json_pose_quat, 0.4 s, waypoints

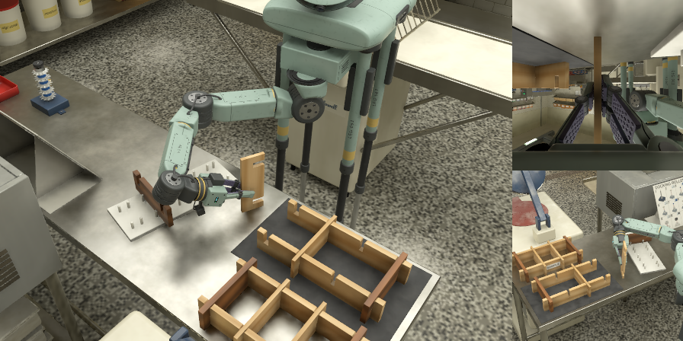R 635 29 934, -76 49 -42, -54 -84 0, 10. Base. Camera 1515 583 1921, -65 -39 -66, -52 85 1
{"arm": {"position": [0.635, 0.029, 0.934], "rotation": [0.150, -0.810, 0.239, 0.515], "gripper": 0.010}, "base": [0.000, 0.000, 0.000]}

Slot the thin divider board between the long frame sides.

{"arm": {"position": [0.630, 0.048, 0.996], "rotation": [0.107, -0.872, 0.211, 0.429], "gripper": 0.000}}
